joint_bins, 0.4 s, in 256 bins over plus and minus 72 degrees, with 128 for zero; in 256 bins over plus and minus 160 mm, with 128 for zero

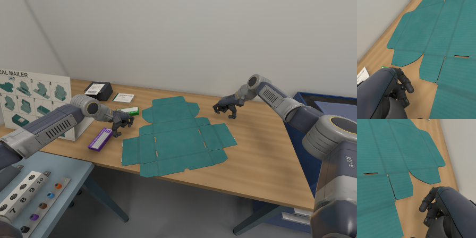R joints 29 83 -90 35 110 -63 -53, 674 -241 53, -7 -8 -99, 62 78 -10, 29, tips 16 16 107, 16 78 107, 6 44 75, -10 40 66, -21 39 60. L joints 54 79 -92 80 81 -55 -2, 574 249 53, -9 5 -99, -87 47 11, 29, tips 16 -16 107, 16 -78 107, 6 -44 75, -10 -40 66, -22 -39 60. Torso joints 582. Base. Camera 118 0 586, 71 0 -70, -1 -100 0

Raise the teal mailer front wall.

128 124 128 127 126 131 126 78 128 128 128 128 128 128 128 128 128 128 128 128 128 128 128 128 124 126 127 124 131 127 78 128 128 128 128 128 128 128 128 128 128 128 128 128 128 128 128 128 128 128
